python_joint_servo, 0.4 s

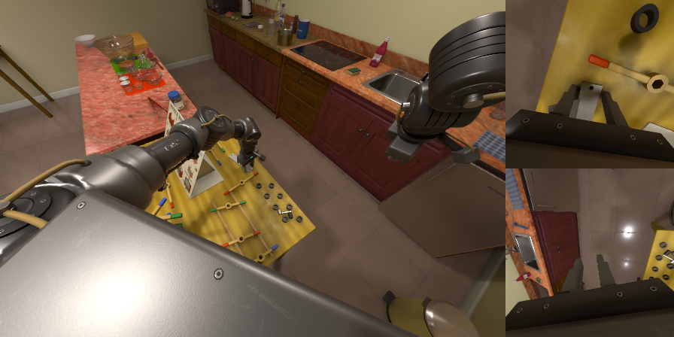R joints 128 16 -123 117 -75 0 117, 547 -223 420, 41 -29 -86, -81 32 -49, 26. L joints 72 10 -127 38 -50 18 -161, 621 257 14, 0 0 -100, -93 37 0, 48. Torso joints 936. Base. Head 22 54. Camera 118 27 763, 55 22 -81, 37 -93 0
right.servo_j([2.236, 0.280, -2.151, 2.043, -1.305, 0.000, 2.035])
right.gripper.move(0.026)
left.servo_j([1.264, 0.169, -2.220, 0.669, -0.871, 0.307, -2.805])
left.gripper.move(0.048)
torso.move(0.936)
base.move(0.000, 0.000, 0.000)
head.move(0.384, 0.942)

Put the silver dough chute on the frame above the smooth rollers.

left.servo_j([1.269, 0.173, -2.218, 0.678, -0.875, 0.305, -2.804])
left.gripper.move(0.026)
head.move(0.383, 0.942)
